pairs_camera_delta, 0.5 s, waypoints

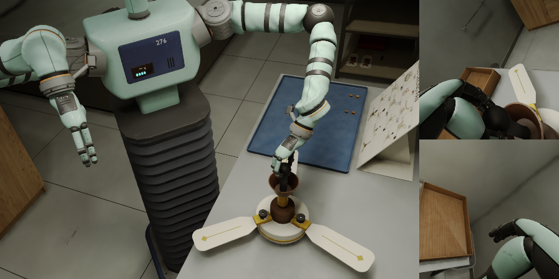R -249 10 808, 9 73 67, 38 60 -71, 81, tips 13 -10 103, 18 89 104, 3 90 105. L 214 83 1152, 10 73 67, 75 -50 44, 35, tips 11 -13 104, 17 -61 106, 3 -61 105. Base. Camera 1938, -10 -73 -67

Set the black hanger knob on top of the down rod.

R: position x=-1 y=+0 z=+0 rotation rx=+0.0 ry=+0.1 rz=+0.0 | L: position x=+0 y=+4 z=+4 grip=-15 thumb thumb_x=+3 thumb_y=-22 thumb_z=-5 index index_x=+0 index_y=+12 index_z=-3 middle middle_x=+1 middle_y=+8 middle_z=-2 | base forward=+0 left=+0 turn_left=+0.0
